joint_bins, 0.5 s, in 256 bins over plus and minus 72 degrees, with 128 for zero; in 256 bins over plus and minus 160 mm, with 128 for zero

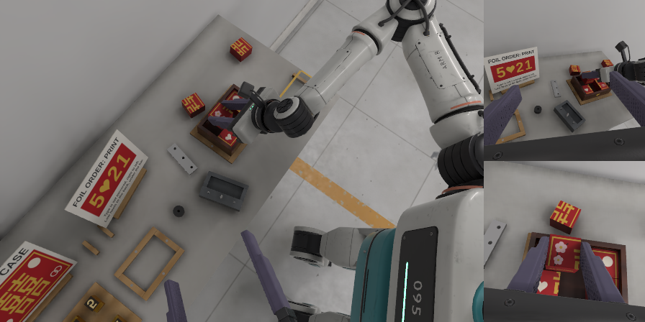R joints 94 65 -108 124 -139 75 93, 515 -339 83, 60 -25 -76, -39 -92 0, 45. L joints 94 56 -68 129 86 -49 -131, 446 24 345, 47 -75 -47, -65 -65 38, 128. Torso joints 303. Camera 445 26 859, -1 -31 -95, -97 -23 9

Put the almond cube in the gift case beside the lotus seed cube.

123 127 127 126 123 125 131 85 128 128 128 128 128 128 128 255 128
